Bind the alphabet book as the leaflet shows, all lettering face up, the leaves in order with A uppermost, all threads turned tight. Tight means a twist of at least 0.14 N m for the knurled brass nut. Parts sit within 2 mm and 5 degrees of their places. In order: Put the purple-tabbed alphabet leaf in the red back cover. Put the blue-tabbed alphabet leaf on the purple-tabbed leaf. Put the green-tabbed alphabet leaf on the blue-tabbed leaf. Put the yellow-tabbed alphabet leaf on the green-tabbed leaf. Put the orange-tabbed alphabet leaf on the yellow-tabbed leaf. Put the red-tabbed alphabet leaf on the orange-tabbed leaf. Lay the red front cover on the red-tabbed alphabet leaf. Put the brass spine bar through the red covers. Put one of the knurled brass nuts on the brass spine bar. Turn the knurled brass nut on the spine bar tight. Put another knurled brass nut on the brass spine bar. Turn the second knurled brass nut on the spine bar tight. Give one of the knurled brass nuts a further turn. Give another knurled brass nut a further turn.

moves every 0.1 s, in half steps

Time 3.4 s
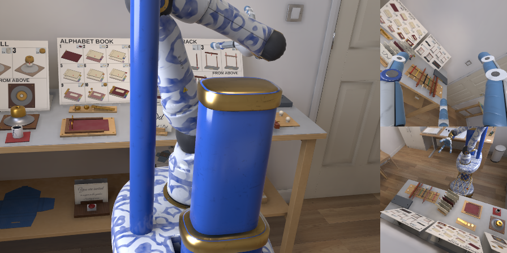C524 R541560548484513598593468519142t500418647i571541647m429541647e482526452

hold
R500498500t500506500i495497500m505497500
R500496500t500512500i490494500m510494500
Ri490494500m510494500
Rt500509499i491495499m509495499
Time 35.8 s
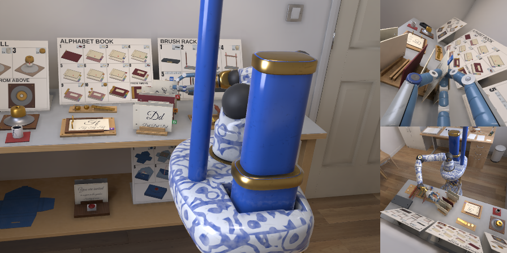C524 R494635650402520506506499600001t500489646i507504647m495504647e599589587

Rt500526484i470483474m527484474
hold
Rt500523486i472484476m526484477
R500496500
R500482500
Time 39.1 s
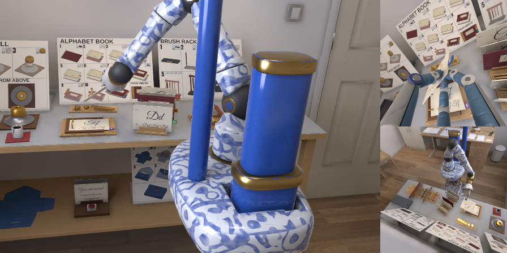C524 R433626611472541587554582479000t500491646i506503646m495504646e502537559

R464568444538498545500
R472574449534492545500
R483578464525490534500
R492576479515492521500
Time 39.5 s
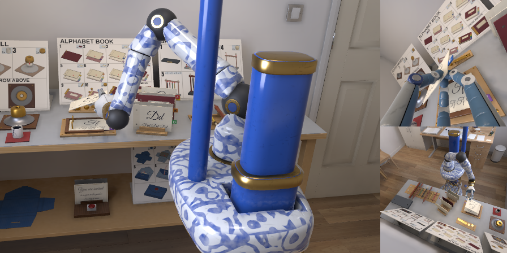C524 R426640601462510592527596501000t500491646i506503646m495504646e480560561

R499560491
R501540497
R502522499500498500500
R501510502
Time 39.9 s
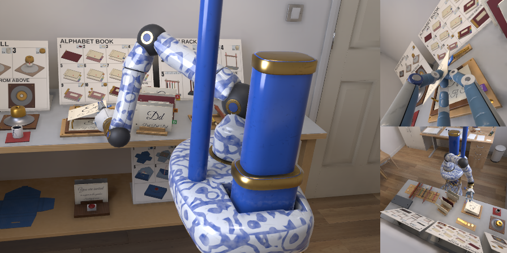C524 R426649600461505592524597505000t500491646i506503646m496504646e475570562

R501502502
hold
hold
R503510498500502504500
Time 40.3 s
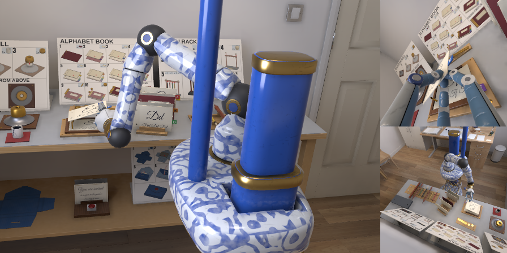C524 R426650600460505592523597505000t500491646i506503646m496504646e475570562

R507520496500504507500
R504518495
R503510498499502503500
R502508499
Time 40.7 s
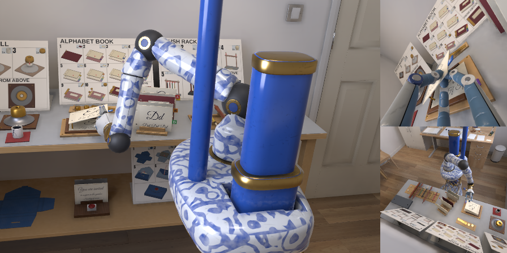C524 R427653599462504592520598504000t500491646i506503646m496504646e473574562

R500508500
R500508500
R500508500
R500510500
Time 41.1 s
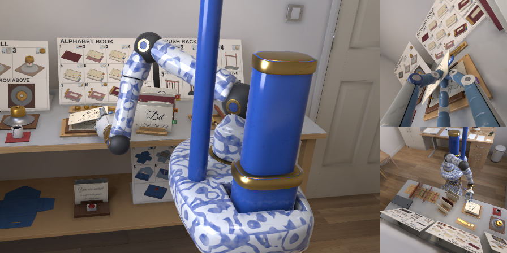C524 R427655599462504592520598504000t500491646i506504646m495504646e473576562

R500512500
R500510500
R500508500
hold
